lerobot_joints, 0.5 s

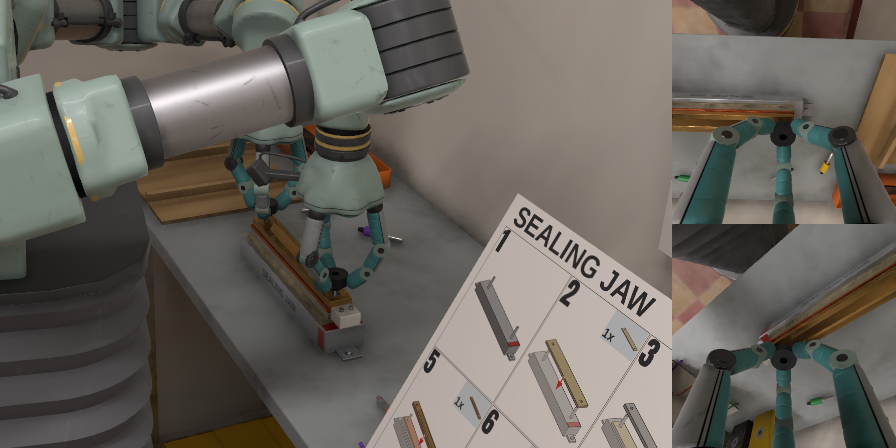R joints 104 -3 -113 93 -98 78 -149, 431 87 83, 0 0 -100, 80 60 0, 23, tips 0 -20 146, 17 9 145, -17 9 146. L joints 62 58 -60 127 -145 129 151, 389 284 85, 0 0 -100, -68 73 0, 22, tips 0 18 147, 17 -10 146, -18 -10 147. Torso joints 380. Base. Camera 132 -972 688, 24 86 -44, 97 -25 4
{"right_j1.pos": 103.7, "right_j2.pos": -2.8, "right_j3.pos": -113.5, "right_j4.pos": 92.8, "right_j5.pos": -98.3, "right_j6.pos": 77.6, "right_j7.pos": -149.2, "right_grip.pos": 16, "right_thumb_x.pos": 0.0, "right_thumb_y.pos": -19.7, "right_thumb_z.pos": 145.9, "right_index_x.pos": 16.9, "right_index_y.pos": 9.4, "right_index_z.pos": 145.3, "right_middle_x.pos": -16.6, "right_middle_y.pos": 9.1, "right_middle_z.pos": 145.8, "left_j1.pos": 62.1, "left_j2.pos": 58.1, "left_j3.pos": -60.3, "left_j4.pos": 126.5, "left_j5.pos": -144.8, "left_j6.pos": 128.9, "left_j7.pos": 150.6, "left_grip.pos": 16, "left_thumb_x.pos": 0.0, "left_thumb_y.pos": 17.6, "left_thumb_z.pos": 146.7, "left_index_x.pos": 16.7, "left_index_y.pos": -10.2, "left_index_z.pos": 146.3, "left_middle_x.pos": -17.5, "left_middle_y.pos": -10.4, "left_middle_z.pos": 146.6, "t1.pos": 379.8, "forward.pos": 0.0, "left.pos": 0.0, "turn_left.pos": 0.0}

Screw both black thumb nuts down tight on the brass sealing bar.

{"right_j1.pos": 101.9, "right_j2.pos": -2.3, "right_j3.pos": -112.1, "right_j4.pos": 92.7, "right_j5.pos": -100.9, "right_j6.pos": 79.3, "right_j7.pos": -105.3, "right_grip.pos": 5, "right_thumb_x.pos": 0.0, "right_thumb_y.pos": -8.4, "right_thumb_z.pos": 141.0, "right_index_x.pos": 4.6, "right_index_y.pos": 2.5, "right_index_z.pos": 139.1, "right_middle_x.pos": -2.8, "right_middle_y.pos": 0.4, "right_middle_z.pos": 138.4, "left_j1.pos": 68.0, "left_j2.pos": 59.6, "left_j3.pos": -69.1, "left_j4.pos": 126.5, "left_j5.pos": -139.6, "left_j6.pos": 120.8, "left_j7.pos": 111.9, "left_grip.pos": 6, "left_thumb_x.pos": 0.0, "left_thumb_y.pos": 4.9, "left_thumb_z.pos": 141.1, "left_index_x.pos": 0.7, "left_index_y.pos": -1.0, "left_index_z.pos": 138.2, "left_middle_x.pos": -1.0, "left_middle_y.pos": 0.2, "left_middle_z.pos": 137.2, "t1.pos": 379.8, "forward.pos": -0.1, "left.pos": 0.1, "turn_left.pos": 0.0}
